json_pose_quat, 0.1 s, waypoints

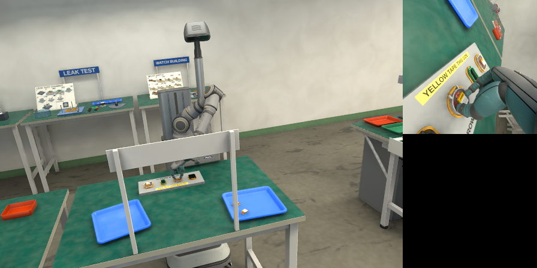R 319 -94 34, -20 -1 -98, 1 -100 1, 10, tips 13 23 104, 13 54 106, 6 37 58. Base. Camera 1732 -243 777, -92 19 -34, 24 97 -9
{"arm": {"position": [0.319, -0.094, 0.034], "rotation": [0.006, 0.995, 0.004, -0.101], "gripper": 0.010, "thumb": [0.013, 0.023, 0.104], "index": [0.013, 0.054, 0.106], "middle": [0.006, 0.037, 0.058]}, "base": [0.000, 0.000, 0.000]}

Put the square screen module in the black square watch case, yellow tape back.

{"arm": {"position": [0.320, -0.095, 0.040], "gripper": 0.018, "thumb": [0.013, 0.016, 0.104], "index": [0.013, 0.062, 0.106], "middle": [0.006, 0.037, 0.060]}, "base": [0.000, 0.001, 0.000]}
